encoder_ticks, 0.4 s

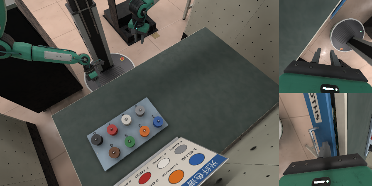R joints 12 36 -80 92 -27 -55 8, 384 -179 743, 64 1 -77, 77 0 64, 0. L joints 47 46 -94 122 44 -78 23, 346 167 934, 1 0 -100, -87 -50 0, 32. Torso joints 875. Base. Camera 911 -200 1610, -36 22 -91, 56 83 -2
2181,2460,1138,3093,1742,1424,2135,0,2579,2567,976,3439,2552,1161,2307,32,875,0,0,2048

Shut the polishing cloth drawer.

2185,2457,1143,3086,1738,1425,2139,4,2579,2567,976,3438,2552,1161,2307,32,875,0,0,2048
